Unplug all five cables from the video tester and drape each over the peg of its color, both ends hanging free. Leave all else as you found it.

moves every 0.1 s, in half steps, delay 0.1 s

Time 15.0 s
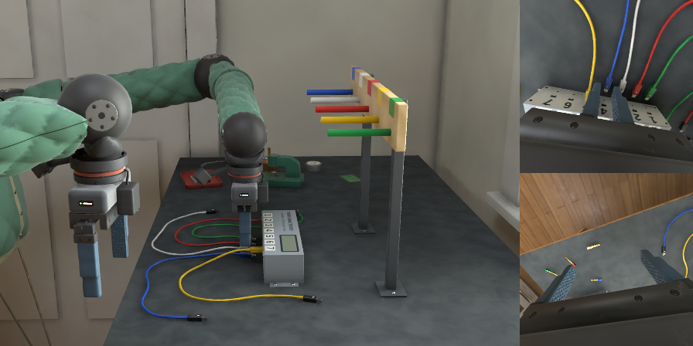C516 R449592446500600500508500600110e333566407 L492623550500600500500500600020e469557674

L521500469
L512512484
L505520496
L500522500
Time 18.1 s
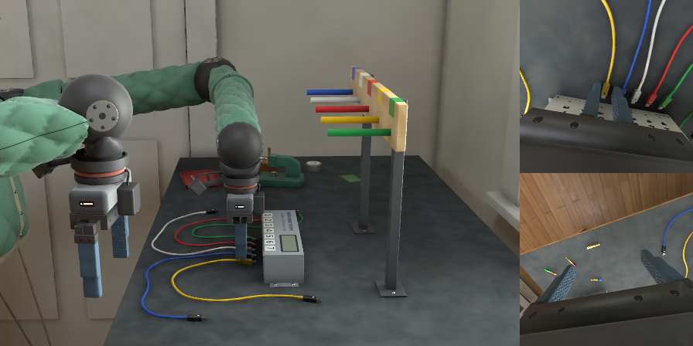C516 R449592446500600500508500600110e333566407 L489626544500600500500500600020e470559669

L447490563500504500500
L476498589
L492500606e487504591
L494502607500502500500e484506592
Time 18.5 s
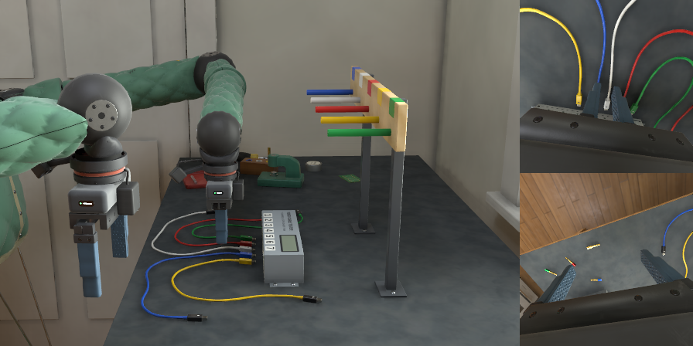C516 R449592446500600500508500600110e333566407 L480625558500600500502500600020e468557682

L496500606500504500500e479504592
L496502606
L497500602501502502500
L496500600501502502500
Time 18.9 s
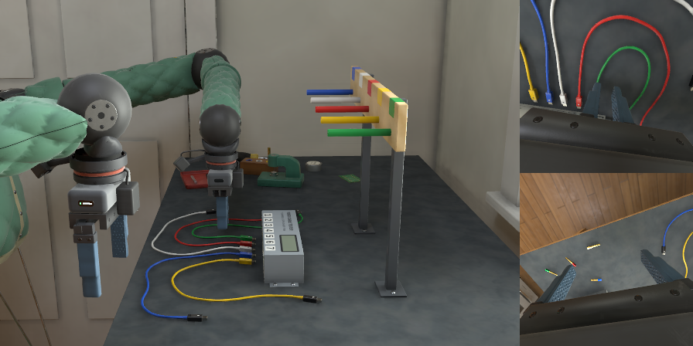C516 R449592446500600500508500600110e333567407 L479626581501600500504500600020e463556703

L498498584
L497498563500502500500e480504548
L496498530
hold
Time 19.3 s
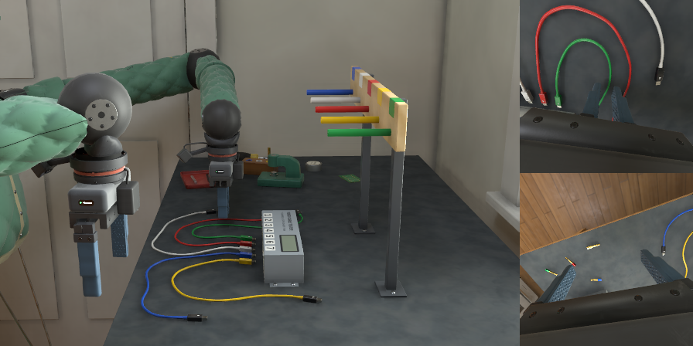C516 R449592446500600500508500600110e333567407 L479626597500600499505501600020e456558720

hold
hold
L499512503
L499524503
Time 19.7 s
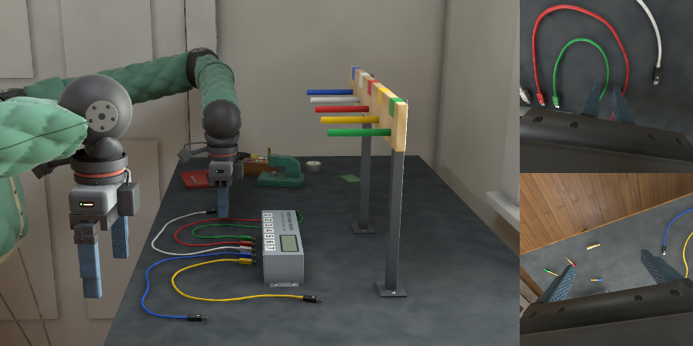C516 R449592446500600500508500600110e333567407 L479627597500600500505500600020e456558721

L498526501
L498520501
L498514501
L498508501
